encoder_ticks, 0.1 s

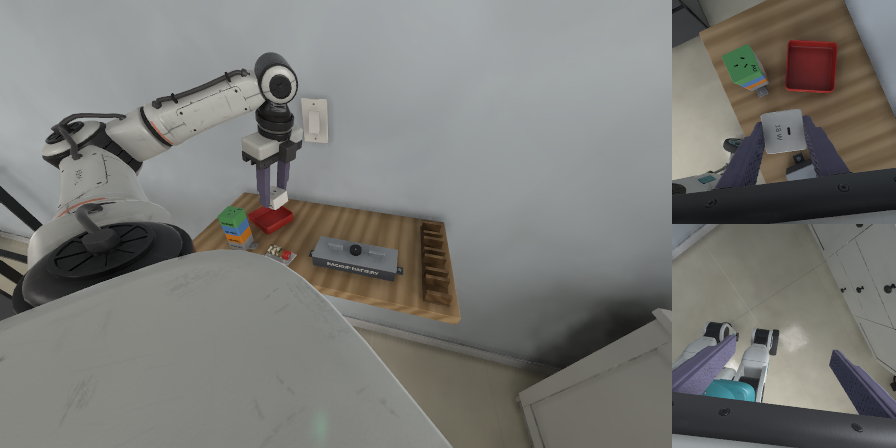R joints -14 131 41 130 -47 80 -124, 295 -228 229, 0 0 -100, 0 -100 0, 128. L joints 84 101 -65 116 87 -116 127, 265 545 177, -10 23 -97, 91 41 0, 49. Torso joints 362. Base. Head 55 40. Camera 119 69 481, 44 63 -64, 82 -58 0
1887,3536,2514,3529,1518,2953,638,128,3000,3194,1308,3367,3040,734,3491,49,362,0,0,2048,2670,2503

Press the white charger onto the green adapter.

1886,3535,2513,3531,1515,2950,639,128,2905,3294,1372,3345,3063,768,3492,39,364,0,0,2048,2669,2503
